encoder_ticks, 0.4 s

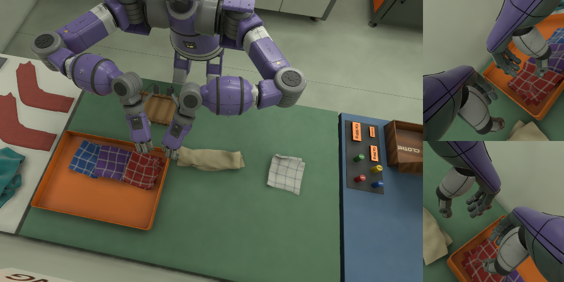R joints 119 41 -88 120 58 -73 63, 503 -47 177, 0 0 -100, 94 35 0, 35, tips 15 22 124, 21 72 125, 4 72 126, -12 72 122. L joints 121 41 -91 120 59 -71 63, 503 46 177, 0 0 -100, -93 36 0, 35, tips 15 -22 124, 21 -71 125, 4 -72 125, -13 -72 121. Torso joints 400. Base. Camera 783 215 971, -38 -5 -93, -18 98 2
3398,2513,1046,3414,2710,1217,2766,35,15,22,124,21,72,125,4,72,126,-12,72,122,3426,2514,1016,3411,2724,1239,2767,35,15,-22,124,21,-71,125,4,-72,125,-13,-72,121,400,0,0,2048

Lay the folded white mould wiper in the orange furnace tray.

3398,2512,1046,3415,2710,1215,2767,35,15,22,124,21,72,125,4,72,125,-12,72,122,3426,2517,1016,3413,2724,1240,2767,35,15,-22,124,21,-72,125,4,-72,125,-13,-72,121,400,-9,37,2048
